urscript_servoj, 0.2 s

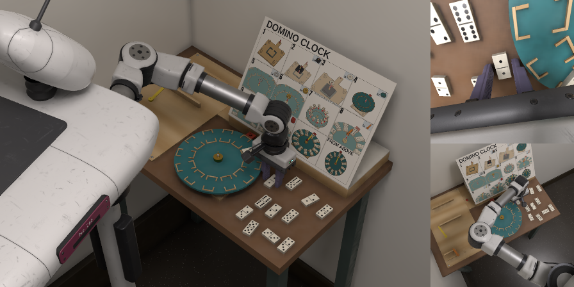R joints -21 96 105 105 88 74 -68, 669 -239 10, 0 0 -100, 25 97 0, 32. Torso joints 626. Base. Camera -527 -735 1422, 62 35 -70, 47 -88 -2
servoj([-0.3733, 1.6816, 1.8313, 1.8283, 1.5307, 1.2928, -1.1843])
rq_move(182)
set_torso([0.626])
set_base([0.000, 0.000, 0.0000])

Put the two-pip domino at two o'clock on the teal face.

servoj([-0.3742, 1.6821, 1.8313, 1.8291, 1.5309, 1.2929, -1.1843])
rq_move(248)
